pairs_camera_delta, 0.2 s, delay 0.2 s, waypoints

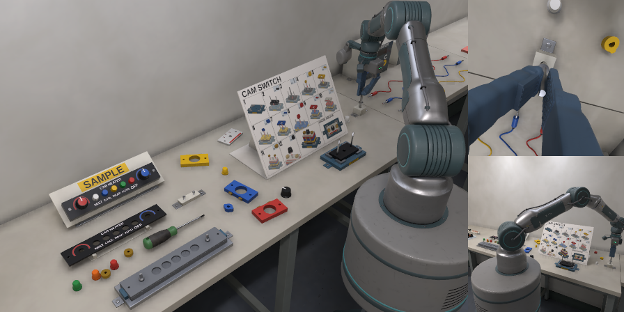R 498 -248 1800, 0 81 59, -65 -45 62, 6. Base. Camera 956, 0 -81 -59

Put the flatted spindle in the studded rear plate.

position x=+4 y=-34 z=-52 rotation rx=+0.2 ry=+0.4 rz=+0.3 grip=-5 | base forward=+0 left=+0 turn_left=+0.0
